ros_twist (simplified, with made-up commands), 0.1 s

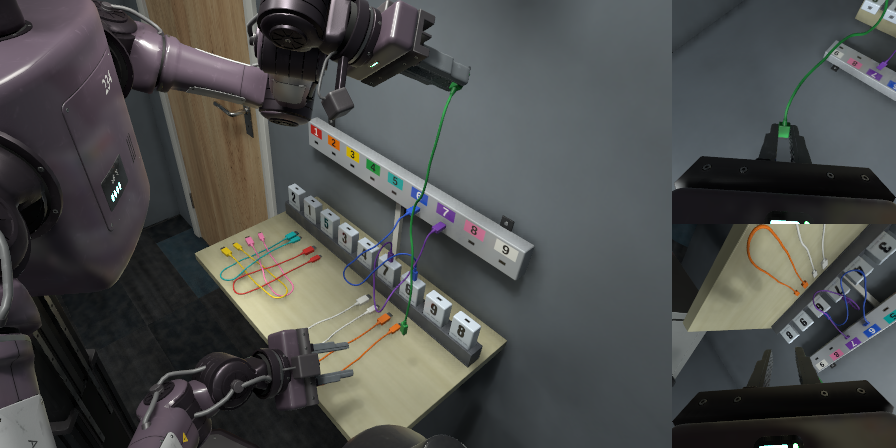R 406 -68 138, 82 37 -44, -8 83 55, 32. L 546 20 571, 89 10 -44, -37 72 -59, 15. Base. Camera 351 -517 796, 8 77 -63, 99 -10 0

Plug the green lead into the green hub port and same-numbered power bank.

right_twist: {linear: {x: 0.015, y: 0.002, z: -0.035}, angular: {x: -1.03, y: -0.88, z: 0.46}}
right_gripper: {position: 0.032}
left_twist: {linear: {x: -0.024, y: 0.007, z: -0.005}, angular: {x: 0.00, y: -0.06, z: 0.01}}
left_gripper: {position: 0.000}
cmd_vel: {linear: {x: 0.000, y: 0.000}, angular: {z: 0.00}}
